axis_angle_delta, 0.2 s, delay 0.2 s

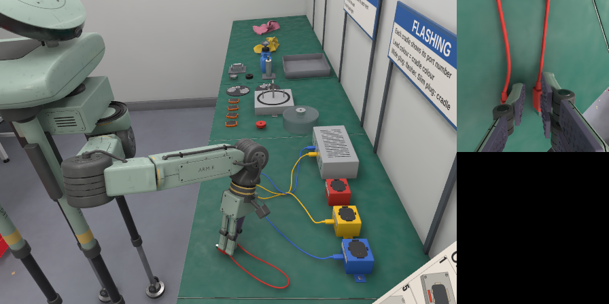R 571 -256 828, -27 -33 -90, -56 -71 43, 17. Base. Camera 653 -841 1525, -8 82 -57, 99 4 -9

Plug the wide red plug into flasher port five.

position: -0.8 -0.8 -0.3; rotation: 0.56 -0.41 0.72 2.1
base: 0.0 0.0 0.0
